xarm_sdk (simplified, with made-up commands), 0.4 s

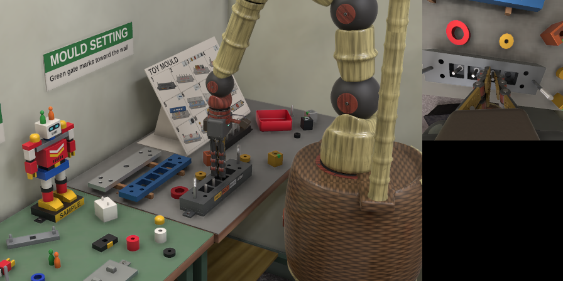R 407 -159 65, -1 1 -100, -19 -98 -1, 8. Base. Camera 149 1698 1017, 14 -90 -42, -99 -15 0
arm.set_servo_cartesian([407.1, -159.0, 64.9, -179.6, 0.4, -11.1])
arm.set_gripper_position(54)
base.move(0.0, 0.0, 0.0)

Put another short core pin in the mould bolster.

arm.set_servo_cartesian([407.2, -158.9, 62.0, -179.7, 0.3, -11.1])
arm.set_gripper_position(119)
base.move(0.1, -0.2, 0.0)
